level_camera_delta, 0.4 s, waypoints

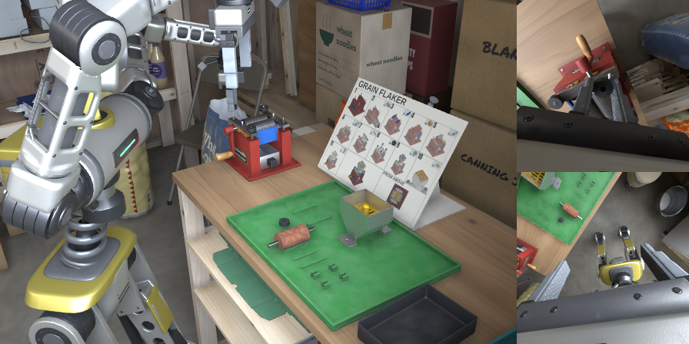R -50 310 968, 0 100 0, -18 0 -98, 110. L -110 622 1592, 0 100 0, 18 0 98, 28. Base. Camera 817, -2 48 88, 100 5 0

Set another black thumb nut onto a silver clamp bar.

R499501501 L498508514500484500490 B500500500
